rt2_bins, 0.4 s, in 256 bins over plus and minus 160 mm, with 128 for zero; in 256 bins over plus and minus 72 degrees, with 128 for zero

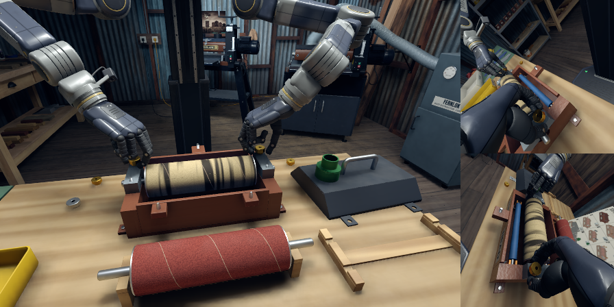R 421 -146 116, 0 -1 -100, 42 91 -1, 27, tips 15 26 124, 24 69 126, 7 67 125, -10 40 66, -21 39 60. L 419 156 117, 0 -1 -100, 33 94 -1, 28, tips 15 -25 125, 23 -69 126, 6 -68 126, -10 -40 66, -21 -40 59. Base. Camera 931 -14 397, -86 16 -48, 18 98 0

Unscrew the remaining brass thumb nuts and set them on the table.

0 126 129 128 128 128 101 182 128 128 128 128 128 128 128 128 128 128 128 128 128 128 128 129 129 128 128 128 100 180 128 128 128 128 128 128 128 128 128 128 128 128 128 128 128 128 128 128
